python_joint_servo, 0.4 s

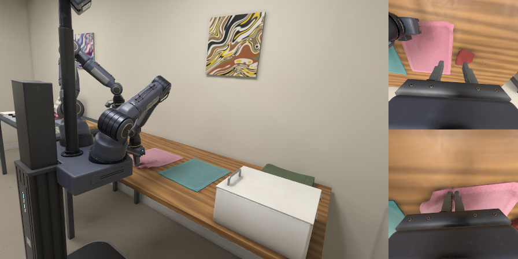R joints -18 66 15 117 -93 34 111, 346 5 16, 14 1 -99, -9 100 0, 6. L joints -9 10 2 127 -36 40 39, 375 188 242, 21 0 -98, -3 100 0, 46. Torso joints 592. Base. Camera -452 -973 550, 79 56 -23, 59 -80 8
right.servo_j([-0.311, 1.161, 0.253, 2.036, -1.628, 0.597, 1.944])
right.gripper.move(0.006)
left.servo_j([-0.164, 0.174, 0.040, 2.214, -0.628, 0.706, 0.674])
left.gripper.move(0.046)
torso.move(0.592)
base.move(0.000, 0.000, 0.000)

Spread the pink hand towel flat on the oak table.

right.servo_j([-0.314, 1.167, 0.253, 2.032, -1.626, 0.598, 1.945])
right.gripper.move(0.003)
left.servo_j([-0.164, 0.173, 0.040, 2.213, -0.627, 0.708, 0.673])
